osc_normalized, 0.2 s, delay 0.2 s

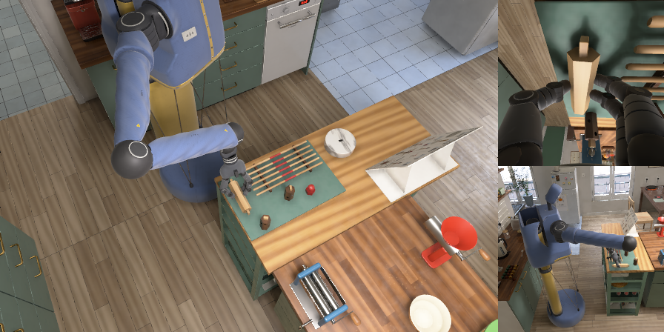R 623 -330 929, 36 -19 -91, 46 89 0, 34, tips 0 -29 175, 15 30 177, -15 27 177. Base. Camera 1073 -910 2419, -29 42 -86, 80 60 3

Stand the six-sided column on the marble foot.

[0.001, 0.002, 0.123, 0.000, 0.000, 0.000, 0.80, 0.000, 0.000, 0.000, 0.000, -0.009, 0.000, 0.000, 0.000, 0.000, 0.000, 0.000, 0.000]
